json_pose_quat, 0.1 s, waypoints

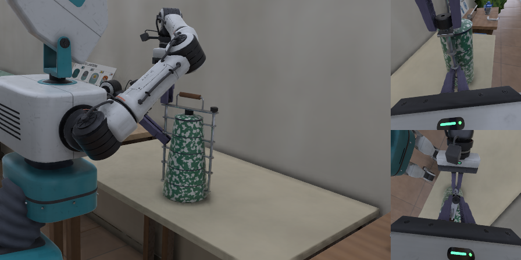R 449 2 313, 0 0 -100, 92 39 0, 22. L 450 0 176, 38 -73 -57, -89 -46 0, 8. Base. Camera -463 -1113 588, 66 70 -25, 74 -67 6
{"right": {"position": [0.449, 0.002, 0.313], "rotation": [0.000, -0.551, -0.834, -0.002], "gripper": 0.022}, "left": {"position": [0.450, 0.000, 0.176], "rotation": [0.240, 0.756, -0.461, 0.398], "gripper": 0.008}, "base": [0.000, 0.000, 0.000]}

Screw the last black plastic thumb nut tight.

{"right": {"rotation": [0.000, -0.790, -0.613, -0.002], "gripper": 0.000}, "left": {"rotation": [0.240, 0.755, -0.461, 0.399], "gripper": 0.000}, "base": [0.000, 0.000, 0.001]}
